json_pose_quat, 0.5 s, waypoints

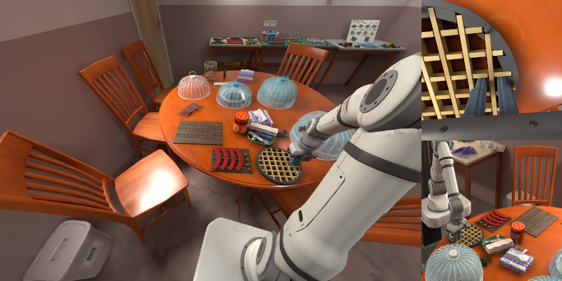R 478 -115 25, 0 0 -100, 21 -98 0, 15. Camera 1 171 597, 66 18 -73, 26 -96 0
{"arm": {"position": [0.478, -0.115, 0.025], "rotation": [0.001, -0.994, -0.108, 0.001], "gripper": 0.015}}

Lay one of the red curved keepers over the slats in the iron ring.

{"arm": {"position": [0.474, -0.092, 0.059], "rotation": [0.001, -0.995, -0.099, 0.001], "gripper": 0.013}}
